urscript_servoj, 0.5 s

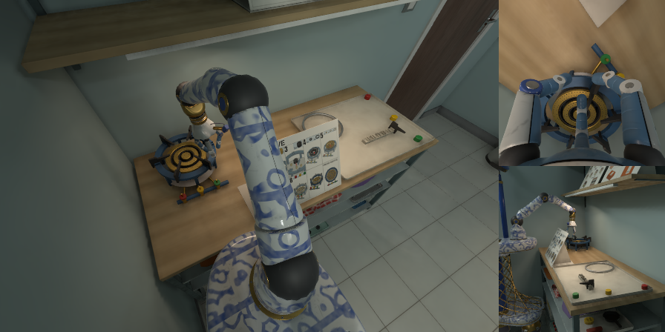R joints 10 45 19 78 -22 67 -93, 585 -14 970, -11 -14 -98, -31 95 -10, 37, tips 0 -26 146, 23 13 146, -23 13 146. Torso joints 583. Base. Camera 7 117 1600, 55 -28 -79, -46 -89 0
servoj([0.1661, 0.7932, 0.3277, 1.3661, -0.3914, 1.1673, -1.6148])
rq_move(189)
set_thumb([0.000, -0.026, 0.146])
set_index([0.023, 0.013, 0.146])
set_middle([-0.023, 0.013, 0.146])
set_torso([0.583])
set_base([0.000, 0.000, 0.0000])

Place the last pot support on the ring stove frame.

servoj([0.2872, 0.7808, 0.1742, 1.4099, -0.2860, 0.9690, -1.2273])
rq_move(188)
set_base([0.000, 0.000, -0.0001])
